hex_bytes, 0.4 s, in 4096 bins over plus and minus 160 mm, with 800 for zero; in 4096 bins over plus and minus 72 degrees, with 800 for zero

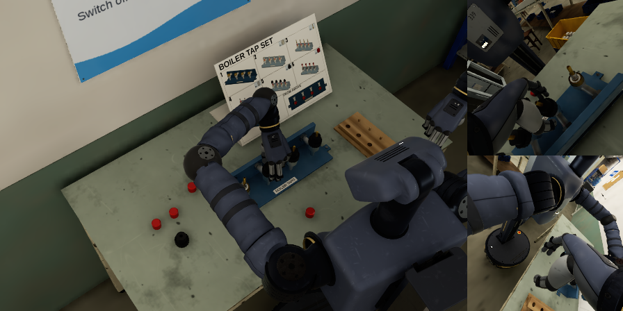R 553 1047 799, 0 100 0, -70 0 -71, 53, tips 15 13 124, 24 81 125, 6 81 125, -10 40 66, -22 39 60. L 112 1232 838, -1 100 0, -35 0 94, 52, tips 15 -13 124, 24 -80 125, 6 -80 126, -10 -41 61, -22 -39 56. Base. Camera 2139, 0 81 58, 100 0 0

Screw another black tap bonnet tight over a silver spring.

8008008008008008007128008008008008008008008008008008008008008008008077FE7FF7F97F42D07757FF7EF80080080080080080080080180980C7FB7FC811800800800
